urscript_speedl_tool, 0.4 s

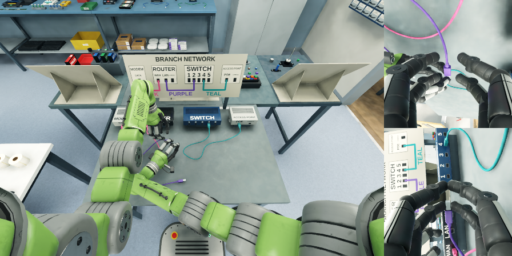R -89 702 404, 53 17 83, -5 98 -17, 0, tips 18 -7 146, 18 7 146, -18 10 146, -18 -11 146. L -153 671 444, 20 95 -25, 33 17 93, 25, tips 18 21 147, 18 -20 146, -18 -20 147, -18 21 147. Base. Head 0 54. Camera 779, 0 81 59, 100 0 0

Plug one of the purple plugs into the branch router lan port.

speedl(in_tool([0.000, 0.000, 0.000, 0.00, 0.00, 0.00]), a=5) # right
rq_move(255) # right
set_thumb([0.000, 0.000, 0.000]) # right
set_index([0.000, 0.000, 0.000]) # right
set_middle([0.000, 0.000, 0.000]) # right
set_ring([0.000, 0.000, 0.000]) # right
speedl(in_tool([-0.012, -0.003, 0.071, -0.03, -0.09, -0.11]), a=5) # left
rq_move(216) # left
set_thumb([0.000, -0.010, 0.000]) # left
set_index([0.000, 0.007, 0.000]) # left
set_middle([0.000, 0.010, 0.000]) # left
set_ring([0.000, -0.010, -0.002]) # left
set_base([0.000, 0.000, 0.000])
set_head([0.00, 0.00])
